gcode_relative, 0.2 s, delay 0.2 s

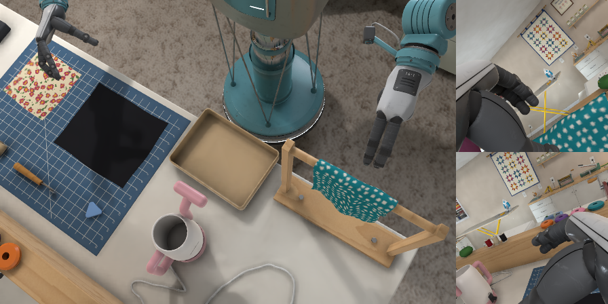R 538 -201 257, 18 93 -31, 98 -15 11, 96, tips 15 -12 123, 21 106 124, 4 106 125. L 442 486 393, 59 12 -80, -78 -16 -60, 53, tips 15 -13 124, 21 -81 126, 4 -81 125. Camera 723 472 1088, -20 -26 -94, -54 83 -12

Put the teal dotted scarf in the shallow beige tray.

T1 G91 G1 X0.0 Y0.1 Z0.0
T2 G91 G1 X16.7 Y1.9 Z-17.5 A-0.1 B-0.4 C-0.5 S37.6
T2 M100 (thumb) 0.1 -2.3 0.0
T2 M100 (index) 0.0 4.7 0.0
T2 M100 (middle) 0.0 3.4 0.0
